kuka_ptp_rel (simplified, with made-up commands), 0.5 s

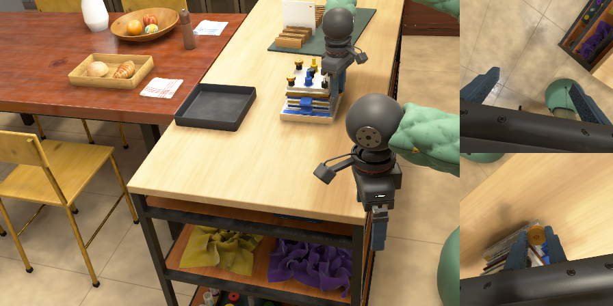R joints 108 41 -96 119 -75 89 -64, 638 -92 133, 0 0 -100, 63 78 0, 27. L joints 142 69 -127 98 108 -100 25, 693 560 260, 0 0 -100, 0 -100 0, 110. Torso joints 462. Base. Camera 859 1207 927, 8 -80 -60, -99 0 -13

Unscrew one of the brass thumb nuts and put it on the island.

R: PTP_REL {A1 -3.25, A2 -5.95, A3 -5.86, A4 2.30, A5 -6.04, A6 -7.44, A7 41.30}
R: GRIP(0.0)
L: PTP_REL {A1 0.08, A2 -0.05, A3 0.04, A4 0.03, A5 0.04, A6 -0.08, A7 0.08}
SET_base({forward -0.2, left 0.0, turn_left -0.05})
